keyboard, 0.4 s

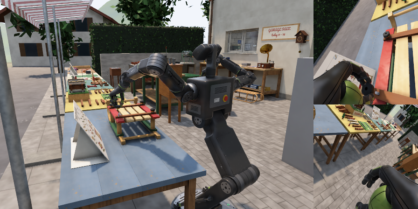R 437 281 1915, -1 100 1, -67 -1 74, 42, tips 15 18 124, 24 75 125, 6 75 125, -10 40 66, -22 39 60. L -253 361 1363, 2 100 0, 88 -1 -47, 24, tips 16 -27 124, 25 -65 125, 6 -67 125, -10 -42 56, -22 -42 51. Base. Camera 592, 0 25 97, 100 0 0

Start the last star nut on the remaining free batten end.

L> f15 x14
